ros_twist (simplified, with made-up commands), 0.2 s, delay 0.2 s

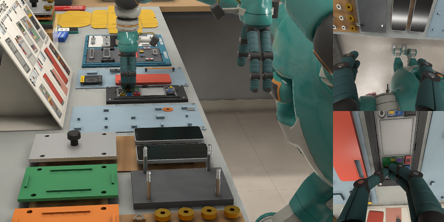R 508 -226 24, 1 0 -100, 1 100 0, 0, tips 0 -7 145, 12 7 146, -12 7 147. L 293 228 200, 0 0 -100, 0 -100 0, 126, tips 0 75 145, 12 -74 147, -12 -74 147. Base. Camera 561 1205 526, -10 -92 -38, -99 11 1

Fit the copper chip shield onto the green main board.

right_twist: {linear: {x: 0.000, y: 0.000, z: -0.027}, angular: {x: 0.00, y: 0.00, z: 0.00}}
right_gripper: {position: 0.000}
right_thumb: {thumb_x: 0.000, thumb_y: 0.000, thumb_z: 0.000}
right_index: {index_x: 0.000, index_y: 0.000, index_z: 0.000}
right_middle: {middle_x: 0.000, middle_y: 0.000, middle_z: 0.000}
left_twist: {linear: {x: 0.000, y: 0.000, z: 0.000}, angular: {x: 0.00, y: 0.00, z: 0.00}}
left_gripper: {position: 0.126}
left_thumb: {thumb_x: 0.000, thumb_y: 0.000, thumb_z: 0.000}
left_index: {index_x: 0.000, index_y: 0.000, index_z: 0.000}
left_middle: {middle_x: 0.000, middle_y: 0.000, middle_z: 0.000}
cmd_vel: {linear: {x: 0.000, y: 0.000}, angular: {z: 0.00}}
